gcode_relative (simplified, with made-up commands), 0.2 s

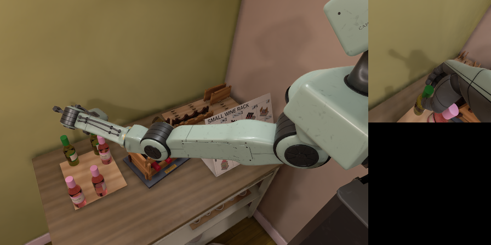R 732 439 184, 26 17 -95, 56 -83 0, 38, tips 19 28 149, 30 84 150, 8 85 150, -13 48 80. Base. Camera -141 429 1012, 63 -34 -70, -42 -91 6

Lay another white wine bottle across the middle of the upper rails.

G91 G1 X0.0 Y0.0 Z0.0 A0.0 B0.0 C0.0 S27.1
M100 (thumb) 0.0 7.3 0.0
M100 (index) 0.0 -7.2 0.0
M100 (middle) 0.0 -6.4 -0.3
